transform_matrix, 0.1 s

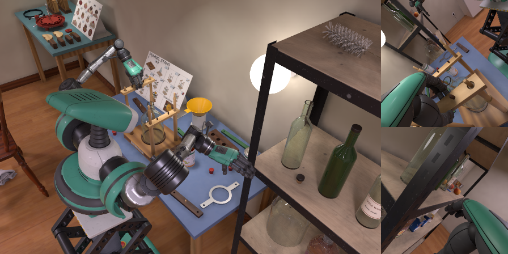R 418 -358 1122, 22 -43 -88, 40 -78 48, 96, tips 15 -12 123, 21 106 124, 4 106 125, -13 107 122, -28 104 102. L 450 442 1062, 10 -4 -99, -7 100 -5, 27, tips 15 -27 124, 23 -69 125, 7 -69 125, -10 -42 56, -22 -42 51. Base. Camera -221 -877 2045, 47 59 -66, 79 -62 1
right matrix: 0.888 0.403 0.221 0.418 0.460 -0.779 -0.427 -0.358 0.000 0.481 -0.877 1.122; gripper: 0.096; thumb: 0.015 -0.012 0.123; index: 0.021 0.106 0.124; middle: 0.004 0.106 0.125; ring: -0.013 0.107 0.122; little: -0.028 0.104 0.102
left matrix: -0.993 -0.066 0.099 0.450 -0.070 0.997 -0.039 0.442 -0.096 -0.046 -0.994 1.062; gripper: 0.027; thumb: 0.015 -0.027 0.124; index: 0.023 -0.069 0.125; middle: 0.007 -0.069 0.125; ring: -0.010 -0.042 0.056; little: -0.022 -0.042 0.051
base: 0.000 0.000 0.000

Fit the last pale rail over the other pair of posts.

left matrix: -0.993 -0.057 0.098 0.450 -0.061 0.997 -0.040 0.441 -0.096 -0.046 -0.994 1.047; gripper: 0.013; thumb: 0.017 -0.042 0.119; index: 0.022 -0.060 0.123; middle: 0.006 -0.062 0.123; ring: -0.011 -0.042 0.056; little: -0.021 -0.041 0.051
